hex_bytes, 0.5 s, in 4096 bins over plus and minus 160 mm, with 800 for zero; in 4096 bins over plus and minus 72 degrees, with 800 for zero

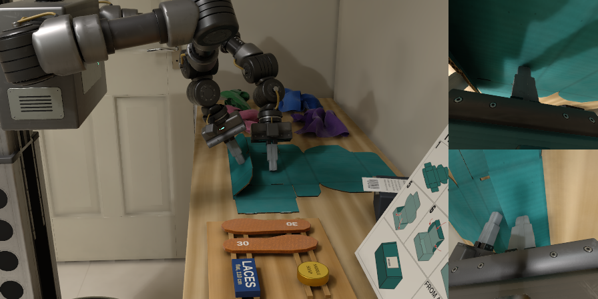R 37 492 1285, 46 89 1, -89 46 -3, 0. L 127 520 1295, 3 86 -51, 100 -2 4, 0. Base. Camera 538, 0 34 94, 100 1 0

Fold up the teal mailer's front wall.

83497B59670C7FF7FFFFF800800800800800800FFF800800800
